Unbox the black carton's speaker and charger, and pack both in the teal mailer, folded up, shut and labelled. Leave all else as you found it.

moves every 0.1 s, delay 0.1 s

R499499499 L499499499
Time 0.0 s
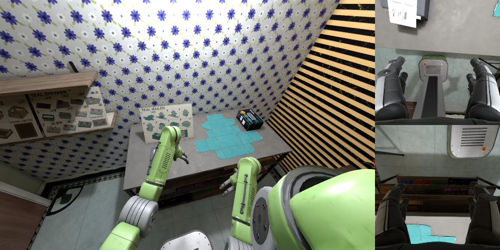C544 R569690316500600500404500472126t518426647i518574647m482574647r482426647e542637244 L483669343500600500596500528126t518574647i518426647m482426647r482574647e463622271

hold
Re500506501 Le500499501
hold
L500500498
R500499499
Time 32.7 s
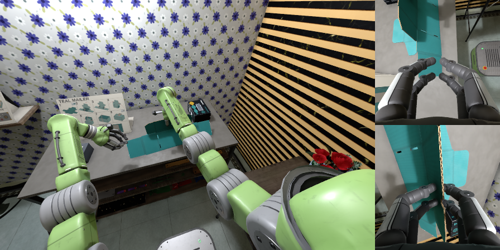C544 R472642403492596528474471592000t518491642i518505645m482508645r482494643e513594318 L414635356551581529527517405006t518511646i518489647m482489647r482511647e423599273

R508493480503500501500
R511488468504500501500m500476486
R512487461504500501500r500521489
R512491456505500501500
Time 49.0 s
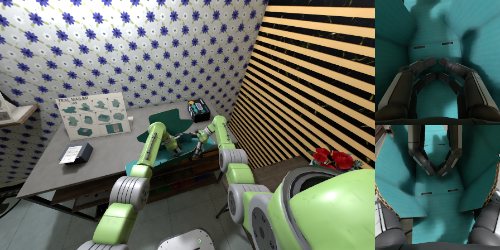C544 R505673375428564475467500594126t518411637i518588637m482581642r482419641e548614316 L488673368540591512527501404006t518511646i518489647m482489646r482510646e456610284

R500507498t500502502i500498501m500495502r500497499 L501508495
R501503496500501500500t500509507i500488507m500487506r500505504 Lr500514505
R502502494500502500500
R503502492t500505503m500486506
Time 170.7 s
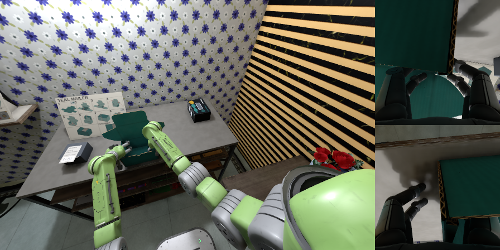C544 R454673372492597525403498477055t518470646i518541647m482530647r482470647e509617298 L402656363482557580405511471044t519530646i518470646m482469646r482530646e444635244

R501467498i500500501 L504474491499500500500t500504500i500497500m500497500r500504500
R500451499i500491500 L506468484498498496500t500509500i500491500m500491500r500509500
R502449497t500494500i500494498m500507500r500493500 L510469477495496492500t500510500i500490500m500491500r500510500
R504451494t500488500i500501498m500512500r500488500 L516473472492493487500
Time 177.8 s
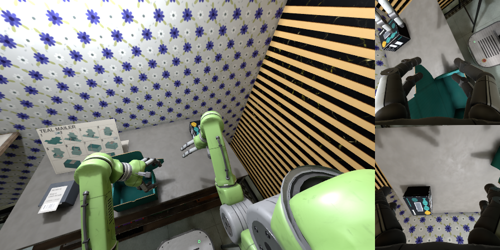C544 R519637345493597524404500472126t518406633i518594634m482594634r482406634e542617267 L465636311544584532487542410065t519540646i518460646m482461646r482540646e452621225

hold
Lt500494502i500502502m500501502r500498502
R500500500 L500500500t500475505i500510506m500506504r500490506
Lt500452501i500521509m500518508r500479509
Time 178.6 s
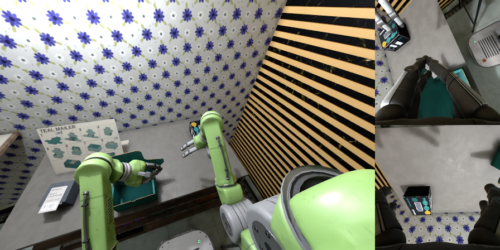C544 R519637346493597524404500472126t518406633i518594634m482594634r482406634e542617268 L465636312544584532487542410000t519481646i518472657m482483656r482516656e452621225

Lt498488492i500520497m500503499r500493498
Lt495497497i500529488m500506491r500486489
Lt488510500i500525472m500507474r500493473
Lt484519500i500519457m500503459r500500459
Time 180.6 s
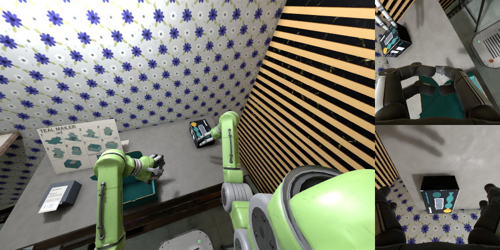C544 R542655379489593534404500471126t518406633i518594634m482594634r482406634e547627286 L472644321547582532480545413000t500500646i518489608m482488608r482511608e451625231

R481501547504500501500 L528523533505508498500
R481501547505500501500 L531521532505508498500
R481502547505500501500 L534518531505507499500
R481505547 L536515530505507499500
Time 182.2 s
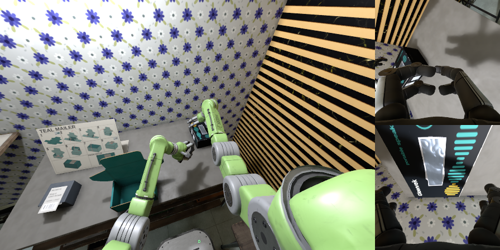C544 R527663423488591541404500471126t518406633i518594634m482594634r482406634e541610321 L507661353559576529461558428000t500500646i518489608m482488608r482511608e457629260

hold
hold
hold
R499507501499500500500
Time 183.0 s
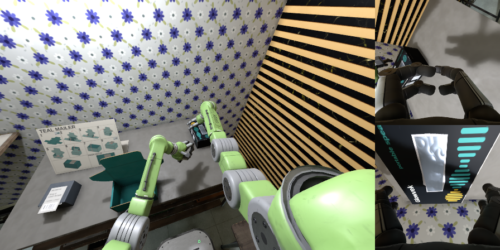C544 R526670425489592538404500472126t518410636i518590637m482591636r482410636e540608324 L506660353559576529461558428000t500500646i518489608m482488608r482511608e457629260

R498518501t500511507i500488508m500488508r500512508
R499510500499500500500i500489506m500489507r500511507 L500499498
Rt500498498i500501499m500489505r500511505
Rt500500499i500496502m500498501r500502501
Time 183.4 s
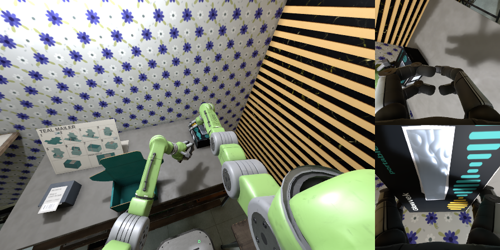C544 R525675427489593536404500472126t518416641i518584641m482580643r482419643e539603329 L506660353559576529461558428000t500500646i518489608m482488608r482511608e457629260

R499505497t500506502i500488505m500492503r500511504
Rt500509504i500486506m500492503r500513505
Rt500509505i500485506m500490504r500516506
Rt500509504i500485506m500489504r500517506
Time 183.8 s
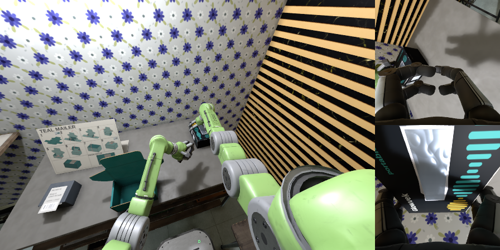C544 R525676427489593536404500472126t518417640i518581642m482577644r482419643e539602329 L506660353559575529461558428000t500500646i518489608m482488608r482511608e457629260

Rt500509505i500485507m500487505r500518507
Rt500511505i500484507m500486505r500520507
R499504496i500482507m500484505r500521507
R499504492498503500500t501512505i500480507m500483505r500522507
R498504487496507500500t501513505i500479507m500482505r500524507
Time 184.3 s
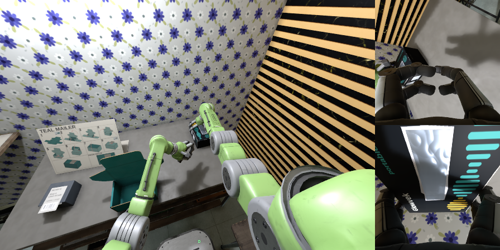C544 R525676427490593536404500472126t518418641i518581642m482576645r482421643e539602329 L506660353559575529461558428000t500500646i518489608m482488608r482511608e457629260

R498504483495509500500t501514506i500479508m500481506r500526508
R499504482495509500500t500514506i500479507m500479506r500528508
R500504482495509500500t500515505i500477507m500477506r500529508
R500504483494510500500t500516506i500476508m500475507r500531509
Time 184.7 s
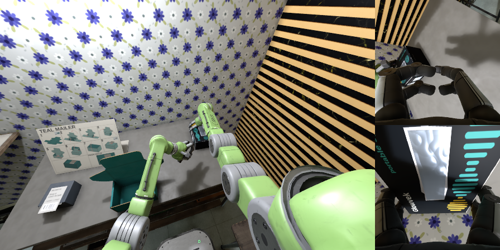C544 R525675423494595532402500481126t518420642i518578643m482576645r482421644e538604327 L507660353559575529461558428000t500500646i518489608m482488608r482511608e457629260

R499504483494510501500i500475508m500473507r500533509e497503498
R499504483494510501500t501516506i500475508m500472507r500534509e498505497 L501501500
R499505483494510500500r500532508 L511505503
R500505484494510500500 L522510505
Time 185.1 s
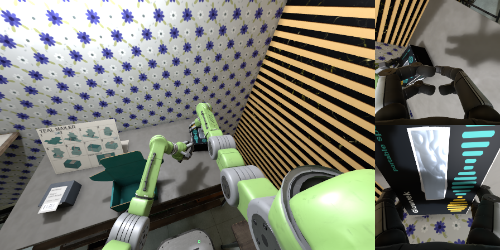C544 R525675417498597525400500494126t518421643i518576644m482575645r482422644e537605325 L507660353559575529461558428000t500500646i518489608m482488608r482511608e457629260

R500505485494509501500 L527513507
R501505486495507500500 L527513507
L527512507
L526512506501501500500
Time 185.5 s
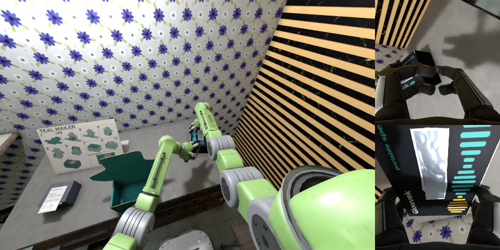C544 R525675413501598520400500504126t519422643i518576644m482576645r482423644e536605324 L517666356559576528461557428000t500500646i518489608m482488608r482511608e461629264

R500505494498502500500 L516508504
Rt500515505i500476507r500532508 L505502501
hold
hold
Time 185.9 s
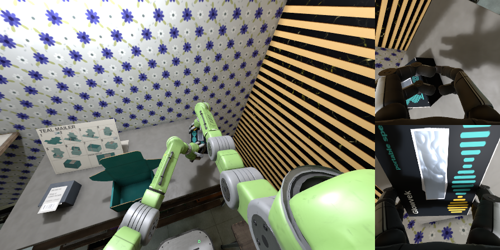C544 R525675413501598519400500506126t519422643i518576644m482576645r482423644e535605324 L524669358559576528460558429000t500500646i518489608m482488608r482511608e464628267

hold
L505501509500499500500
L510502520500498500500
Rt500514505i500477507r500533508 L512503525500497499500
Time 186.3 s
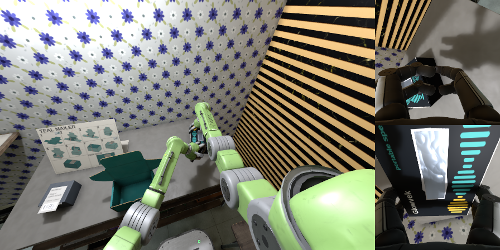C544 R525675413501598519400500506126t519422643i518576644m482576645r482423644e536605325 L525669360559575529461558429000t500500646i518489608m482488608r482511608e464628268

L512503524
L508502520500498500500
L503500517
L499500513
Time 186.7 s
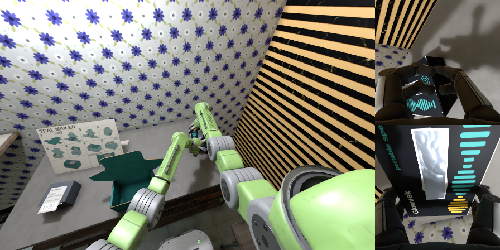C544 R525675412501598519400500506126t519422643i518576644m482576645r482423644e536605324 L529671369559575530463558427000t500500646i518489608m482488608r482511608e468622277

L496499511
Ri500478506m500471507r500534508 L492498506
L488498504
L487497503t498496498
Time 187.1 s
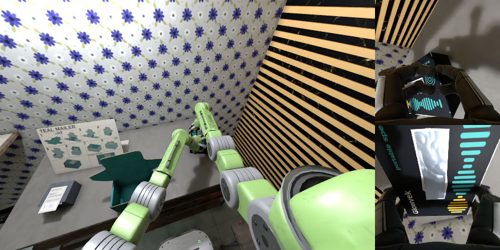C544 R525675413501598519400500506126t518422643i518576644m482576645r482423644e535605325 L529671374558575530463557427000t502503648i518489608m482488608r482511608e468620282

L486496502t498495498
L486495502t498494497
L486496502t498492496
L487495502t497492496
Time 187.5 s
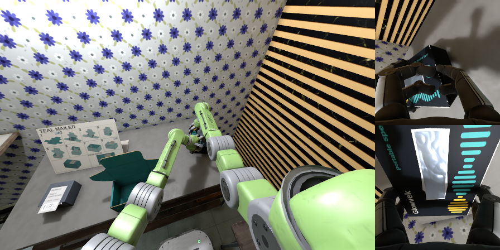C544 R525675413501598519400500506126t518422643i518576644m482576644r482423644e535605325 L524670374558575530463557427000t501505649i518489608m482488608r482511608e466620281

L486495501
L486495502t497492496
Ri500479506m500469507r500535508 L487495502t497491495
Lt497494496
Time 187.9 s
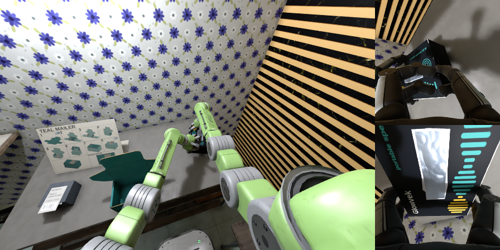C544 R525675413501598519400500507126t519422644i518576644m482576644r482423644e535605325 L519669374558576530463557427000t501502648i518489608m482488608r482511608e464621280

L496495502t498493495
hold
Lt498497497
L498495502
Rt499512504i500478507m500468508 L498498502497499502500t497497497
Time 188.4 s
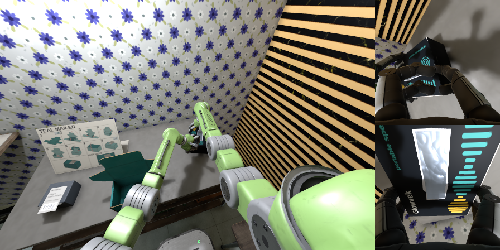C544 R525675413502598519400500509126t519423644i518577643m482577644r482423644e535605324 L517670374558576530463557427000t500500646i518489608m482488608r482511608e463621280

L498503501492499504500t497499498
L499507502490500505500t497496497
L499510502490500505500t497501499
Lt497500499
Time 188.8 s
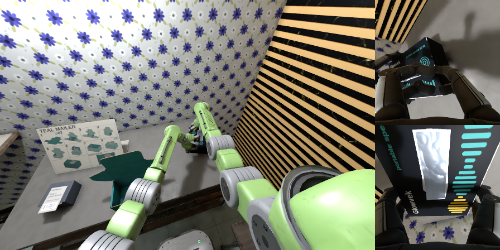C544 R525675413502598519400500509126t518423644i518577643m482577644r482424644e535605325 L517670374555580523461549422000t500499645i518489608m482488608r482511608e465616285

L498509502497499502500t497506501
L498509499t497504501
L498508497t496508502
L498507495t496507502
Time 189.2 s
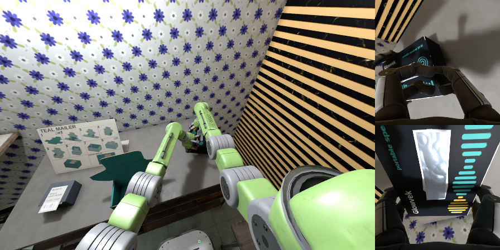C544 R525675413502598519400500508126t518423644i518577643m482577644r482424644e535604326 L517671375553583518460544419000t501497643i518489608m482488608r482511608e466614288

L498507493t497512504
L498506490t497510504
Rt500511504m500467508r500535508 L498506488t497515505
L498506487t497513504
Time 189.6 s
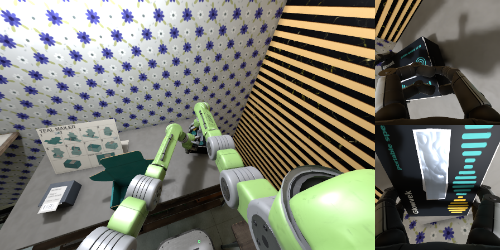C544 R525675413502598519400500508126t518423644i518577643m482577644r482424644e535605325 L517671372553583519460544419000t500496642i518489608m482488608r482511608e466615285

L499506488t497516505
L499506491t497512504
L499506495t497512504
Lt498512504
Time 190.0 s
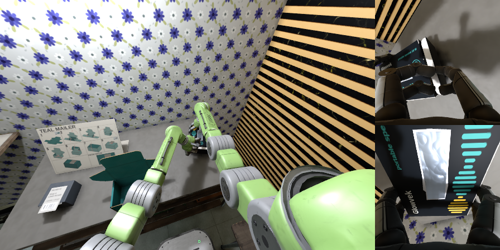C544 R525675413502598519400500508126t518423644i518577643m482577644r482424644e535605325 L517671369553583519460544419000t500500644i518489608m482488608r482511608e465618282

hold
Ri500479507m500466508r500536508 L498505497t498512504
L498496495500500501500
L498486494501499500500
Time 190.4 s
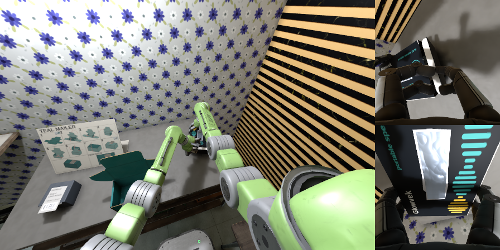C544 R525675413502598519400500508126t518423644i518577644m482577644r482424644e535605325 L517671369553583519460544419000t501502644i518489608m482488608r482511608e465618282

L500480501507495495500
L500477509514490491500t500493500
L499479511517488489500t500489499
Rt500510503m500465508 L499480511517487489500
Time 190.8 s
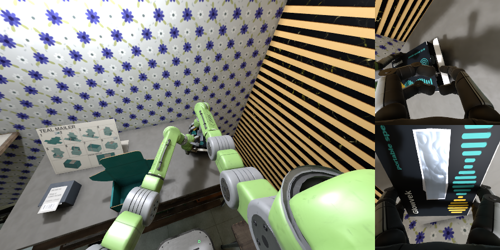C544 R525675412502598519400500508126t518423644i518577644m482576644r482424644e536605324 L517664370556577531469553421007t499511648i518489608m482488608r482511608e463621276

L499482510517487489500
L499483509518487489500t501498499
L499484507518487489500
L499485506518487489500
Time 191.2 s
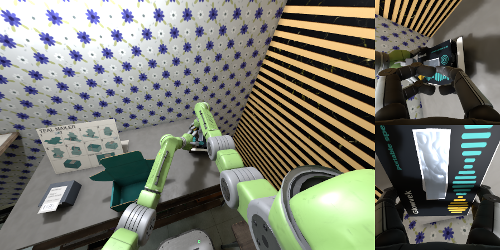C544 R525675412501598519400500508126t518423644i518577644m482576644r482424644e536605324 L517656375558560555490572431000t500501647i518489608m482488608r482511608e461629265

L499487505518487489500
L500489504518487489500
L500490503518487489500
L501491501517488490500
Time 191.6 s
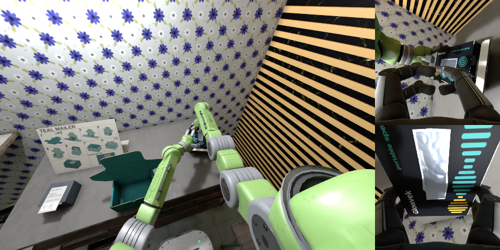C544 R525675413501598519400500508126t518423643i518577644m482576644r482424644e536605325 L516649379552532579516588455000t500500646i518489608m482488608r482511608e460635256

Ri500481506m500464508r500537508 L501495499511492493500
L501498499505497497500
hold
hold
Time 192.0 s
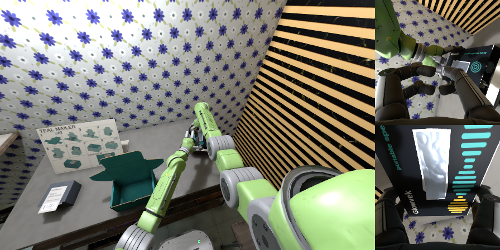C544 R525675413501598519400500508126t518423643i518577644m482576644r482424644e536605325 L516646380545513589529592472000t500500646i518489608m482488608r482511608e461638252

hold
hold
hold
L501500498
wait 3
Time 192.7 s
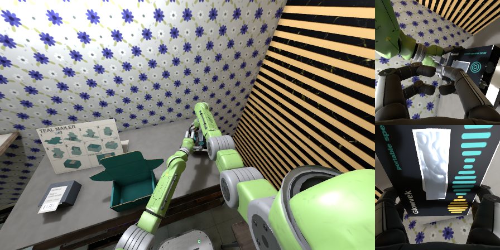C544 R525675413501598519400500508126t518423643i518577644m482576645r482424644e536605325 L516646379545513589529592472000t500500646i518489608m482488608r482511608e461638252

Lt501505502i500498504m500499504r500502504
Lt504531507i500483523m500484523r500517523
Lt510565502i500447534m500447534r500553534
Rt500509503m500463508r500538508 Lt514584485i500419519m500419519r500581519
Lt512568477i500425498m500425498r500575498
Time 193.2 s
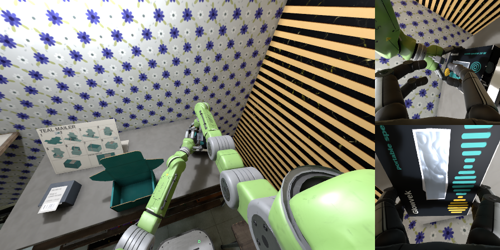C544 R525675413501598519400500508126t518423643i518577644m482576645r482424644e536605325 L516646379545513589529592472040t504529653i518473631m482474631r482527631e461638252

Lt507540478m500454486
Lt505517487i500482489m500481489r500518489
Lt503507494
hold
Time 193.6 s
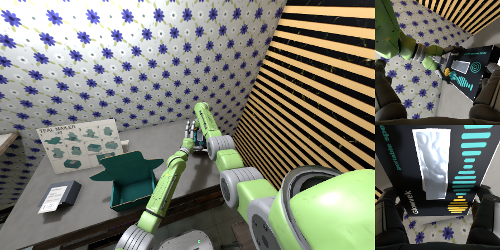C544 R525675413501598519400500508126t519423643i518577644m482576645r482423644e536605325 L516646379545513589529592472126t517599628i518400630m482399630r482601630e461638252

L500506499500499501500
L500518498501498502500
L500524495501497503500
L501522492501496503500e501502495
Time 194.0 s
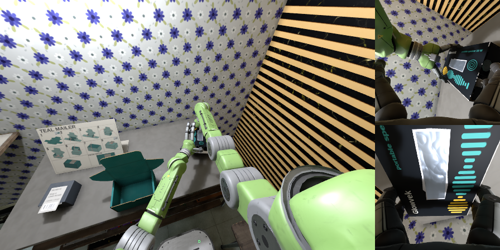C544 R525675413501598519400500508126t519423643i518577644m482576645r482423644e536605325 L516651379543513589527592473126t518601627i518400630m482398629r482601629e461638251

Re500500501 L502518489501495504500e501507492
L503517486502495504500
Rt499508503m501462508r501539508 L502519484502494505500
L502517485502494504500
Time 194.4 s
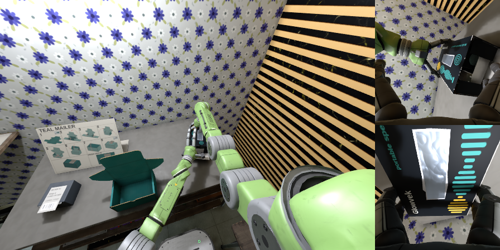C544 R525674413501598519400500508126t519423643i518577644m482576645r482423644e536604325 L517658375537514592524594476126t519601627i518400630m482398629r482601629e461641248

L500502495502499500500
L499489506501505496500
L498487510501506495500
L497489510501504495500
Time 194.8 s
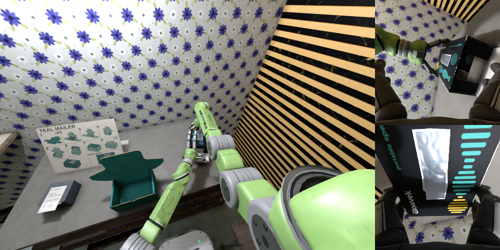C544 R525674413501598519400500508126t518423643i518577644m482576645r482423644e535604325 L517659374537512592525594478126t519601627i518400630m482398629r482601629e461643246

L498492510501503496500
L499491509501503497500
L500493512501505497500
L502495517500506496500
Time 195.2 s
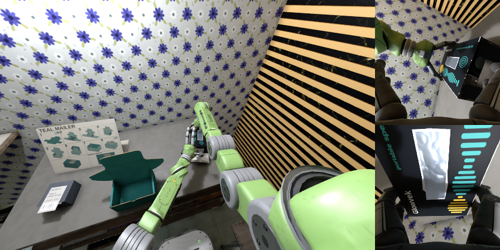C544 R525674413501598519400500508126t518423643i518577644m482576645r482423644e536604325 L516656378541508591529593479126t519601627i518400630m482398629r482601629e462632252

L503499522
L502502522
L501501515500500500500
L500501505
